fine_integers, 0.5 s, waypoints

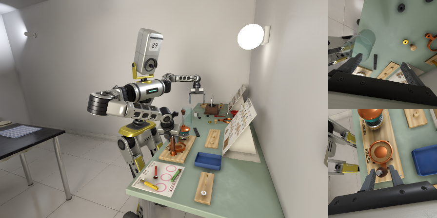R 343 -118 909, -13 48 -87, 96 27 0, 39. L 204 472 994, 14 -23 -96, 86 50 0, 109. Base. Camera 818 -798 1314, -59 76 -26, 80 60 -5
34306,-11824,90910,-16332,-21457,-4344,3851,20400,47182,99426,14458,25147,-1935,10859,0,0,0

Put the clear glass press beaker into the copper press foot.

34336,-11864,100062,-16338,-21453,-4346,3851,20399,47183,99422,14448,25134,-1947,10859,1,9,1
